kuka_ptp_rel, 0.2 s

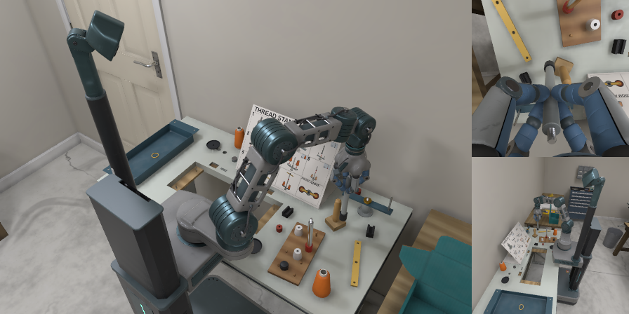R joints 91 -67 23 84 -2 73 -66, 441 -331 249, 0 1 -100, 72 69 1, 11, tips 0 -15 155, 15 0 156, 0 15 156, -15 0 156. Torso joints 579. Base. Camera -483 -707 1206, 56 52 -65, 64 -76 -7

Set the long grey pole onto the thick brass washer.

PTP_REL {A1 -1.51, A2 2.27, A3 6.02, A4 -9.26, A5 -1.27, A6 3.65, A7 -17.18}
GRIP(0.0)
